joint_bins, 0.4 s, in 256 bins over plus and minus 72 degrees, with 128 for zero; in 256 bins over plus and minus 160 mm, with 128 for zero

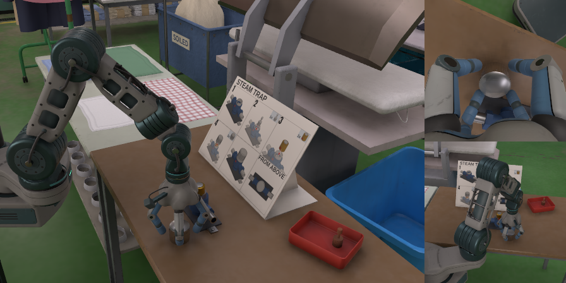R joints 42 -41 21 123 0 36 -93, 511 -114 34, 0 0 -100, -5 100 0, 70, tips 0 -44 157, 44 0 157, 0 44 158, -44 0 158. Torso joints 560. Base. Camera 566 -1011 799, 3 87 -49, 100 -2 2

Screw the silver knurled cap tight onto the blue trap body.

128 128 128 128 128 128 128 89 128 131 128 125 128 128 128 124 128 133 128 128 128 128 128 128
